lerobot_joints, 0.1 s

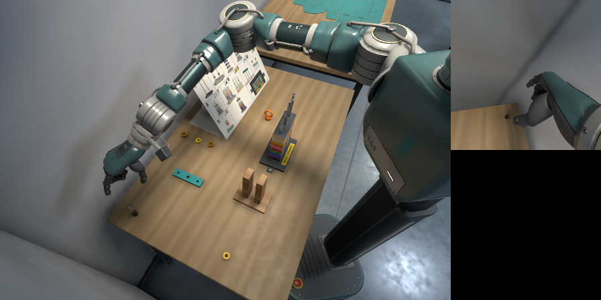R joints 82 45 -98 87 58 -31 42, 676 -115 240, 17 16 -97, 92 34 21, 52, tips 15 2 125, 15 95 126, 6 43 75, -10 41 66, -21 39 59. Torso joints 765. Base. Camera 431 246 868, -5 -57 -82, -99 14 -4
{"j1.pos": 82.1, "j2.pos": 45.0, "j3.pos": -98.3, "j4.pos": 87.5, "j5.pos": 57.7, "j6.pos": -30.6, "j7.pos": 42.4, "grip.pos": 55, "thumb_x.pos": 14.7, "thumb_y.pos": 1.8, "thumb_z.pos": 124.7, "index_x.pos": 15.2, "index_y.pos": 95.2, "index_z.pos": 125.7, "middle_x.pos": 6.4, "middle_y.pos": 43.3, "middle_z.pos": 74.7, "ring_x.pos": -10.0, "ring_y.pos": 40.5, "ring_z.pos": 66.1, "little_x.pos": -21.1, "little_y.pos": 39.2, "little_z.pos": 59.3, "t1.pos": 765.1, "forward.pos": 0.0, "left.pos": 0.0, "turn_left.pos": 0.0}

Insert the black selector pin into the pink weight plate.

{"j1.pos": 76.1, "j2.pos": 42.2, "j3.pos": -95.1, "j4.pos": 82.1, "j5.pos": 51.1, "j6.pos": -33.6, "j7.pos": 54.9, "grip.pos": 39, "thumb_x.pos": 14.7, "thumb_y.pos": 12.8, "thumb_z.pos": 124.7, "index_x.pos": 15.2, "index_y.pos": 84.2, "index_z.pos": 125.7, "middle_x.pos": 6.5, "middle_y.pos": 43.2, "middle_z.pos": 74.6, "ring_x.pos": -10.2, "ring_y.pos": 40.6, "ring_z.pos": 65.5, "little_x.pos": -21.6, "little_y.pos": 39.3, "little_z.pos": 59.4, "t1.pos": 765.0, "forward.pos": -0.1, "left.pos": 0.0, "turn_left.pos": 0.0}
